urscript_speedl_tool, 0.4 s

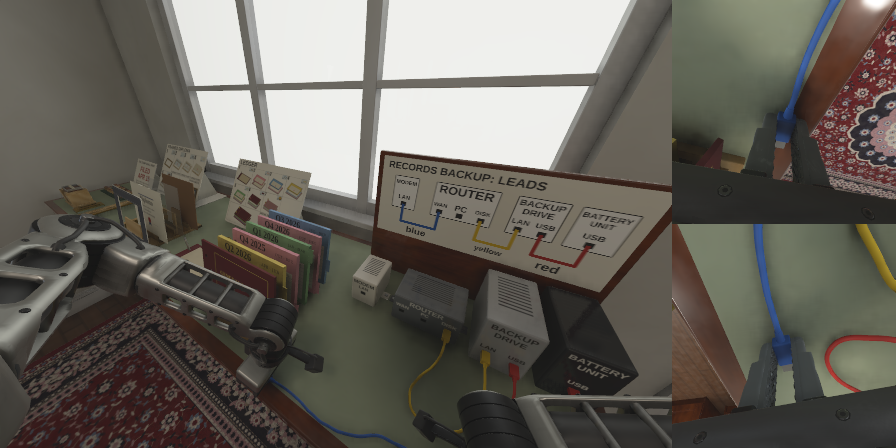R 226 507 66, 28 95 -13, 42 0 91, 15. L -148 509 249, -25 96 12, -44 0 -90, 15. Base. Camera 523, 0 50 87, 100 0 0

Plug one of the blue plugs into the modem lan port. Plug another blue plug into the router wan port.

speedl(in_tool([0.004, 0.002, -0.035, 0.00, 0.00, 0.00]), a=5) # right
rq_move(255) # right
speedl(in_tool([0.004, -0.001, -0.034, 0.00, 0.00, 0.00]), a=5) # left
rq_move(255) # left
set_base([0.000, 0.000, 0.000])
